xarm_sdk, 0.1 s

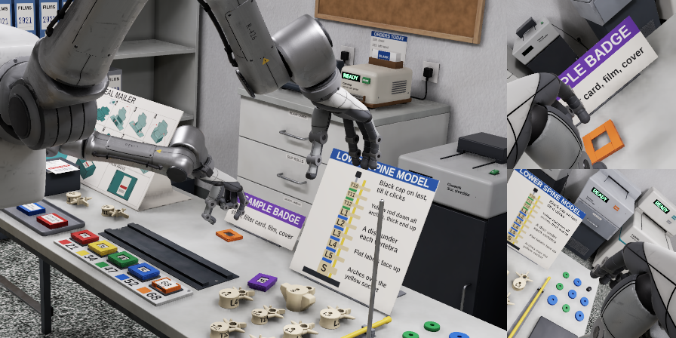R 487 -427 400, 0 0 -100, 100 0 0, 104, tips 9 -10 133, 25 112 135, 7 113 135, -11 113 131. L 758 193 53, -1 -1 -100, -100 7 0, 34, tips 14 -16 125, 16 -86 126, 7 -47 80, -11 -43 71. Base. Camera -470 -1332 782, 62 73 -29, 77 -64 5
right.set_servo_cartesian([487.2, -427.1, 400.4, -179.9, -0.1, 90.0])
right.set_gripper_position(850)
right.move_thumb(8.8, -9.9, 133.1)
right.move_index(24.9, 112.2, 134.9)
right.move_middle(6.5, 112.7, 135.3)
right.move_ring(-11.4, 113.1, 131.3)
left.set_servo_cartesian([757.8, 192.8, 52.8, 179.7, -0.3, -94.2])
left.set_gripper_position(282)
left.move_thumb(13.7, -15.7, 124.7)
left.move_index(16.2, -85.7, 125.9)
left.move_middle(6.8, -46.8, 80.2)
left.move_ring(-10.8, -43.4, 71.1)
base.move(0.0, 0.0, 0.0)

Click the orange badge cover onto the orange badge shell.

right.set_servo_cartesian([487.0, -427.2, 400.4, -179.9, -0.1, 90.0])
left.set_servo_cartesian([777.4, 198.8, 45.5, 180.2, 0.2, -94.6])
left.set_gripper_position(283)
left.move_thumb(13.6, -15.8, 124.7)
left.move_index(16.3, -85.0, 125.5)
left.move_middle(6.8, -46.7, 80.1)
left.move_ring(-10.8, -43.4, 71.2)
base.move(-0.1, 0.0, 0.0)
